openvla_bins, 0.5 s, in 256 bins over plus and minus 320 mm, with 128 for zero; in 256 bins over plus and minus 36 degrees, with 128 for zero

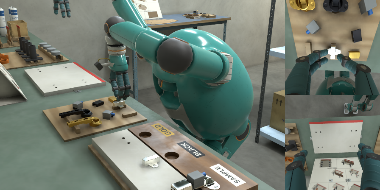R -366 -370 1456, 2 94 35, 51 29 -81, 126, tips 0 -75 146, 12 74 147, -12 74 147. L -82 -1 1138, 2 94 35, -50 -29 82, 22, tips 0 20 145, 12 -19 146, -12 -19 146. Base. Camera 447, -2 -94 -35

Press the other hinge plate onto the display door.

128 128 128 128 128 128 255 128 128 128 128 128 128 128 128 128 127 130 129 128 128 128 44 128 128 128 128 128 128 128 128 128 128 128 128
